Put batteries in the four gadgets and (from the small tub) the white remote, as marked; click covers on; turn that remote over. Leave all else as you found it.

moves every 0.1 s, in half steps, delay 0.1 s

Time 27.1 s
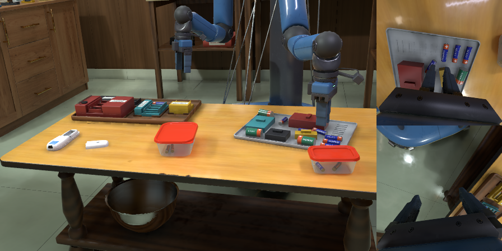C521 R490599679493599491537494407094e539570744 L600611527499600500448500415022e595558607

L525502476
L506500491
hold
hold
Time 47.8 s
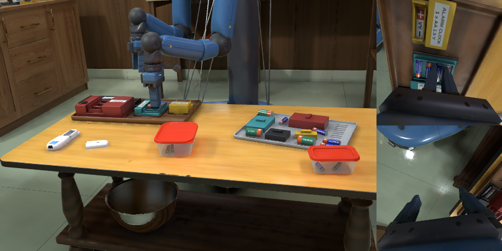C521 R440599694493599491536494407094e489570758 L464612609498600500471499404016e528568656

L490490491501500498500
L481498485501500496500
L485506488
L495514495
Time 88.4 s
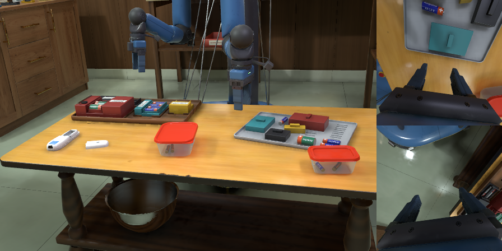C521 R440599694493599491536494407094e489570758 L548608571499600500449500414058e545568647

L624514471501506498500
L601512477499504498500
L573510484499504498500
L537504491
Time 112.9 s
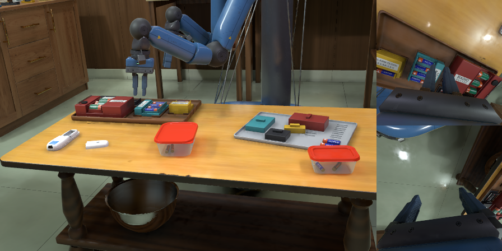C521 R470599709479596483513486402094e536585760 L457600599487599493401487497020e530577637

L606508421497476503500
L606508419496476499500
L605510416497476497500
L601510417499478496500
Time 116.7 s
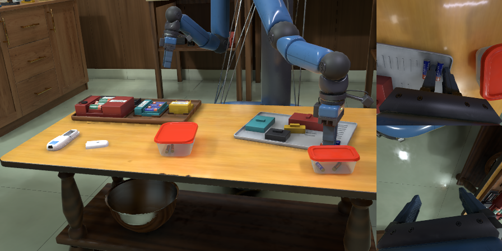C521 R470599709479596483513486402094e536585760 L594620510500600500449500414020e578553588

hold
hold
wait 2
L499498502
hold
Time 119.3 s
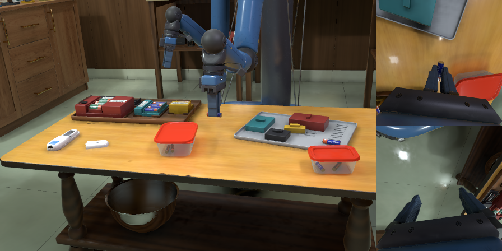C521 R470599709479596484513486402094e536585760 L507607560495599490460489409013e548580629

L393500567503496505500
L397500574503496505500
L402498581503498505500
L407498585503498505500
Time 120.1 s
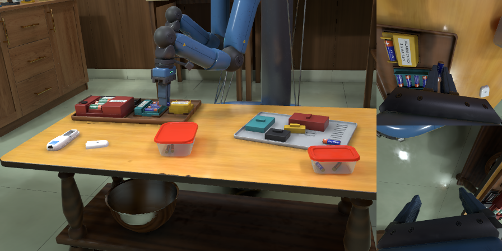C521 R470599709479596484513486402094e536585760 L467607599490599494466491406013e537580639

L438498610503496503500
L443498613503496503500
L442500611506496502500
L436504607507496496500
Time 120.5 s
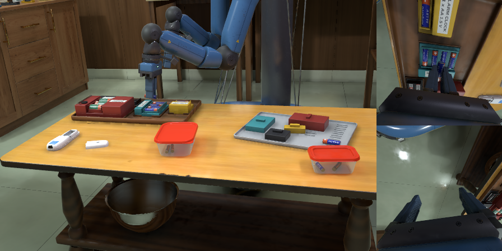C521 R470599709479596484513486402094e536585760 L456606620489599496469492405013e532579646

L430510601507496489500
L426514592506496485500
L437512572506496487500
L454508548504498493500
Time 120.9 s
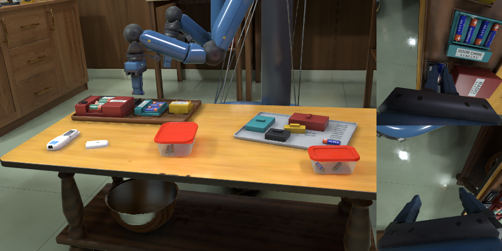C521 R470599709479596484513486402094e536585760 L442609640499600499472499404013e518573650

L475504524
hold
L500500500
hold
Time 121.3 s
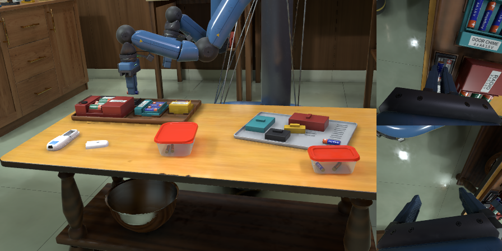C521 R470599709479596483513486402094e536585760 L438610643500600500472500404013e515572651

hold
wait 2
L501512498
L501526498499500502500
L502528499
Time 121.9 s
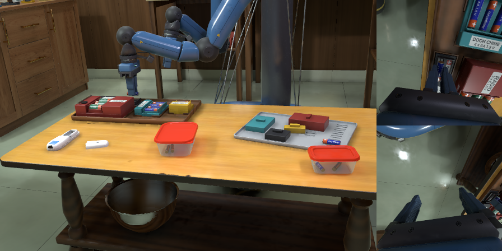C521 R470599709479596483513486402094e536585760 L439613643499600500472500404013e516572651

L502522501499502502510
L500512500500502500503
L500504500500500500500
hold
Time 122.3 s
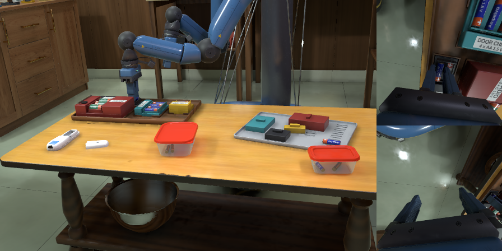C521 R470599709479596483513486402094e536585760 L439616643499600500471500404019e517573651

hold
L500498500
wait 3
L500490500
L500482500
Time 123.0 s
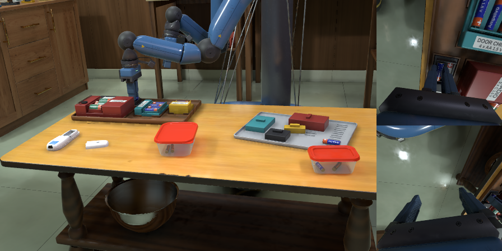C521 R470599709479596483513486402094e536585760 L439615643499600500471500404016e517573651

L500480500
L501482498
L495488488
L491496479499500498500
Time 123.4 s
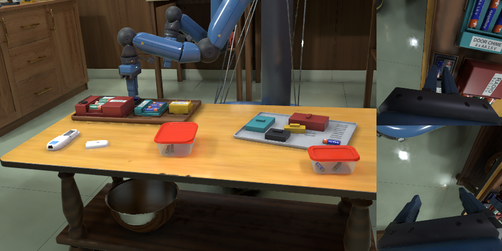C521 R470599709479596483513486402094e536585760 L438611643499600500471500404016e516572651

L496508484
L499516496
L500520500
L500520500
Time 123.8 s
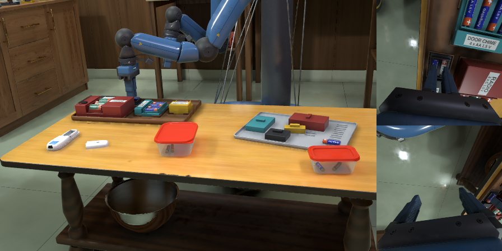C521 R470599709479596483513486402094e536585760 L437614640500600499471499404016e515571650

L500524500
L499528502
L501524502
hold
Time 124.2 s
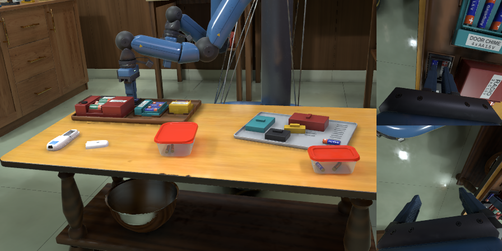C521 R470599709479596483513486402094e536585760 L437615640500600500471500404016e515571650

L502524501
hold
L502518501
L502496501
L505468497500498500506
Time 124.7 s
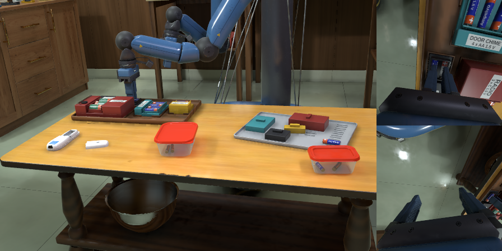C521 R470600709479596483513486402094e536585760 L438615640500600500471500404016e515572650

R500498500 L527444478497484510500
L554440452497468520500
L577460429497456520500
L585480415500448516500
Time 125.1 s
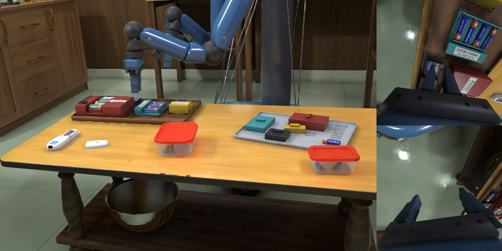C521 R470599709479596483513486402094e536585760 L450603628488599497497496400022e526577648

L578496403501444511500
L568504394501444504500
L563508388502444499500
L561508388502446499500
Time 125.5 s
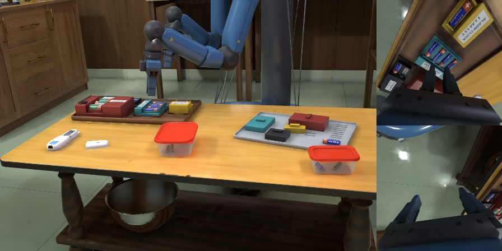C521 R470599709479596483513486402094e536585760 L465604605487599493538499408022e536580643

L564508391502450499500
L571506395502452499500
L578504401502454499500
L583504404502454499500
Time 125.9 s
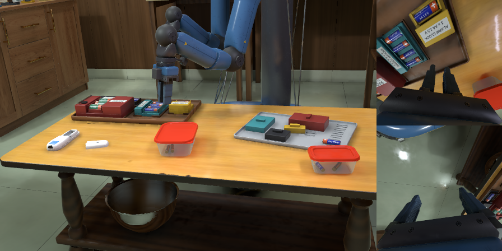C521 R470599709479596483513486402094e536585760 L480606582490599492568501427022e540580637

L588504410501456498500
L593504415500456500500
L600504421500456500500
L604504428502456499500
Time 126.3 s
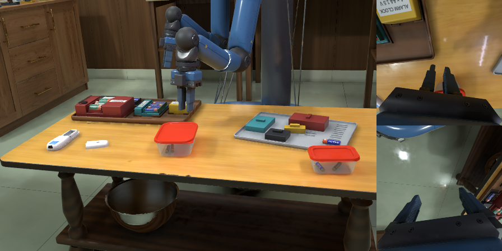C521 R470599709479596483513486402094e536585760 L501607564493599490589502454022e545580631

L609504434502456499500
L611504441501456498500
L613504447500456500500
L618504455502454501500
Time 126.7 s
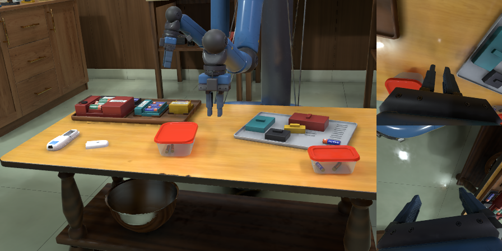C521 R470599709479596483513486402094e536585760 L523607553496599490598502481022e552580627

L620504462502452501500
L622504468502450499500
L622504470504448499500
L620506470506446500500
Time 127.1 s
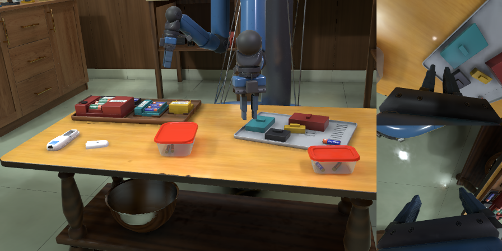C521 R470599709479596483513486402094e536585760 L549608545499600492598503519022e559579623

L618506459508444500500
L613504449510444501500
L609504440510444501500
L607504433506444500500
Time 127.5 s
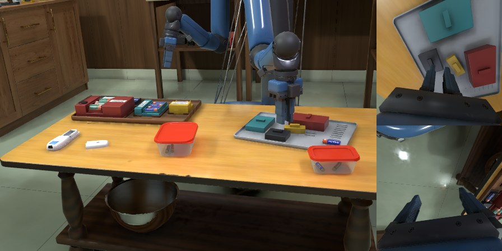C521 R470599709479596483513486402094e536585760 L577610532499600500578500563022e567573611

L601504430502446499500
L595502430501450498500
L576502441499460498500
L553500458498472499500
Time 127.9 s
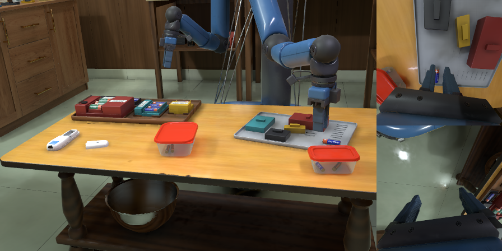C521 R470599709479596483513486402094e536585760 L596611519500600501552499585022e577561597

L527500478498486499500
hold
L499500498
hold
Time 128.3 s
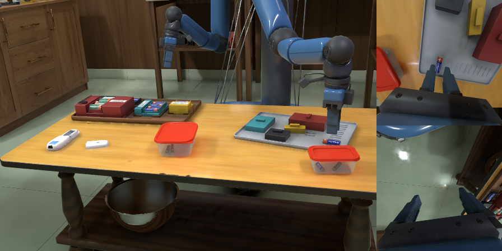C521 R470599709479596483513486402094e536585760 L598611517500600501549500587022e579559594

hold
hold
L496520499500504500500
L494540498498506499500
L496542499
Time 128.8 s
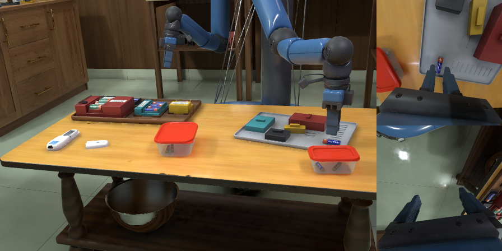C521 R470599709479596483513486402094e536585760 L598615517500600500551500586022e578559594

L500532500
L500516500
L500504500
L500500500
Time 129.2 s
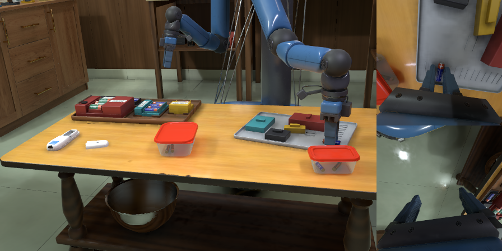C521 R470599709479596483513486402094e536585760 L598620517500600500551500586022e578559594

L500500500500500500478
hold
hold
hold
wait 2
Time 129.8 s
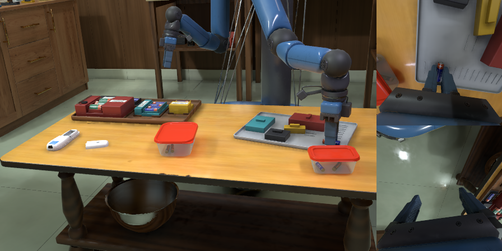C521 R470599709479596483513486402094e536585760 L598620517500600500551500586013e578559594

hold
hold
L500468500
L492440506500504500500
L458444532500522500500
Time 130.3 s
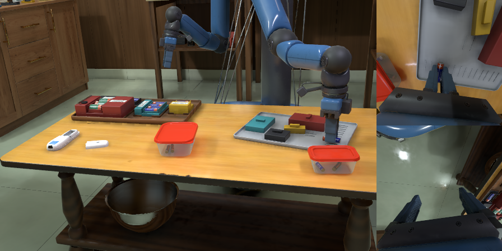C521 R470599709479596484513486402094e536585760 L596612518500600499554501584013e578560595

L420466559502542501500
L400482571502552501500
L394488573500554500500
L390492572492556498500
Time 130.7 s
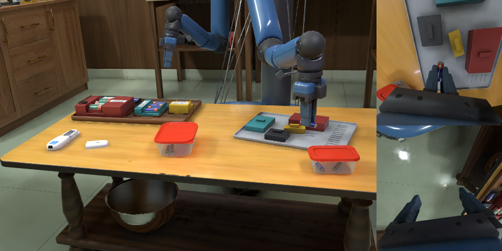C521 R470599709479596484513486402094e536585760 L574607533501600498582501558013e569571608

L389492568484556498500
L385492558484556498500
L379492549488558499500
L374492537494558500500
